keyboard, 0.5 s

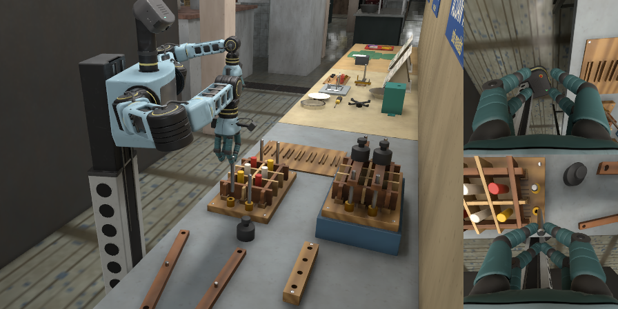R -11 505 1154, -1 100 -3, -39 -3 -92, 5, tips 19 -10 130, 19 11 130, -19 5 130, -19 -4 130. L 4 477 1823, 0 100 0, 89 0 -46, 28, tips 18 22 131, 19 -22 131, -19 -22 131, -19 21 131. Base. Camera 693, 0 39 92, 100 0 0

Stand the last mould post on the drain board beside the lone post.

R> a1 f13 w3 x5
